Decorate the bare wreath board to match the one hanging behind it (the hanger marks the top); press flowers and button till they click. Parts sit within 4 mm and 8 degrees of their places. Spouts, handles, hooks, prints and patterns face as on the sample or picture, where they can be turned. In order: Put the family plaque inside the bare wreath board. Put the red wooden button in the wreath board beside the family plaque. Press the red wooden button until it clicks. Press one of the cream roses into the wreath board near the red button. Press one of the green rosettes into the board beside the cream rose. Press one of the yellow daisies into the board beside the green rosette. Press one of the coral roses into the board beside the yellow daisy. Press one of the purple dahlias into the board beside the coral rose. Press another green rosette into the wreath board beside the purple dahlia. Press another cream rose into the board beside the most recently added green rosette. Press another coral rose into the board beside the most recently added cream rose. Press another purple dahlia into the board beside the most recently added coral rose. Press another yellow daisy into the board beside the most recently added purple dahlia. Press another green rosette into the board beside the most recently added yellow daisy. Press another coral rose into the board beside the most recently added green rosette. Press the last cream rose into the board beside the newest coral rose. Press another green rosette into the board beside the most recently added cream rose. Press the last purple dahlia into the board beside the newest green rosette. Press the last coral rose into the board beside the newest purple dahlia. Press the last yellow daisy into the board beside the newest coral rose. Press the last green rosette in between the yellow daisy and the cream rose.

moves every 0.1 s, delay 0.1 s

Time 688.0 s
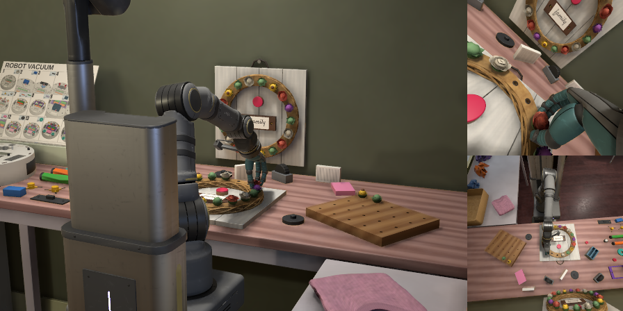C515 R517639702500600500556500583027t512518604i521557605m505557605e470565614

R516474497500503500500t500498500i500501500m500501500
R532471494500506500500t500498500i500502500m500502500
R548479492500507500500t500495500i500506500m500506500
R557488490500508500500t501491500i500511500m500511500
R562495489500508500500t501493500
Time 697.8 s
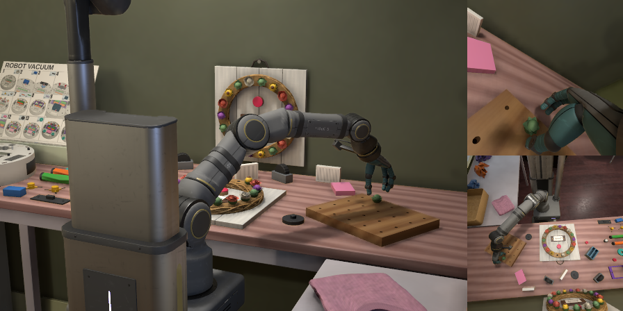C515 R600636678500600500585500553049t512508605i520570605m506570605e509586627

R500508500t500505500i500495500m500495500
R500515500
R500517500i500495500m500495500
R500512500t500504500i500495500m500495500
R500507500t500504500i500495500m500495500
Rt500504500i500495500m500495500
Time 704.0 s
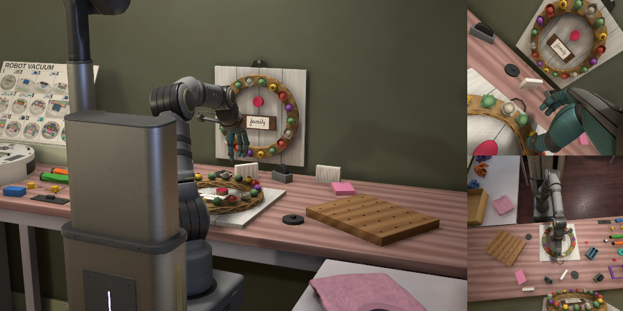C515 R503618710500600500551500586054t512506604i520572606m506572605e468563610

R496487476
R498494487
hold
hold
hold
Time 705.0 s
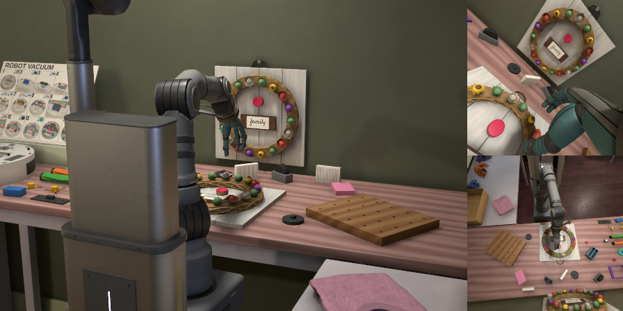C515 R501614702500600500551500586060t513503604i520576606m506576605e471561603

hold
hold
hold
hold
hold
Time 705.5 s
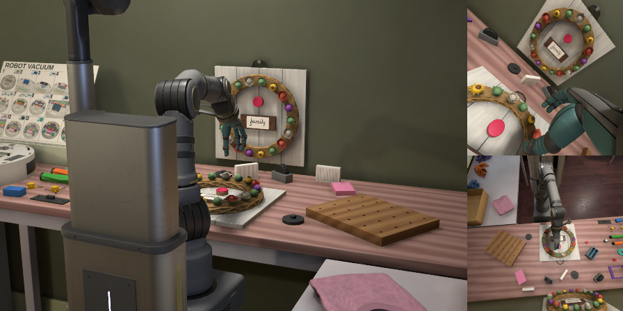C515 R501614702500600500551500586060t513503604i520576606m506576605e471561603

done
